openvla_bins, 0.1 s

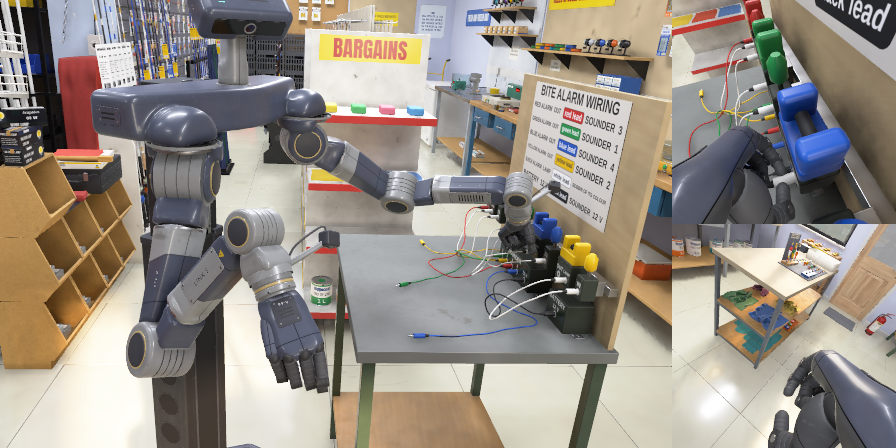R -28 227 789, 20 89 40, 32 33 -89, 8, tips 17 30 106, 18 63 108, 7 44 74, -10 40 66, -21 39 60. L 520 83 1471, 41 90 18, 13 14 -98, 0, tips 15 -36 106, 19 -56 108, 6 -45 63, -10 -43 56, -22 -42 51. Base. Camera 661, 5 -94 -33

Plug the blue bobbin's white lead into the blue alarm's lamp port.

128 128 128 128 128 128 22 128 128 128 128 128 128 128 128 128 128 128 128 128 128 128 128 128 128 128 128 128 8 128 129 128 128 127 128 128 128 128 128 128 128 128 128 128 128 128 128
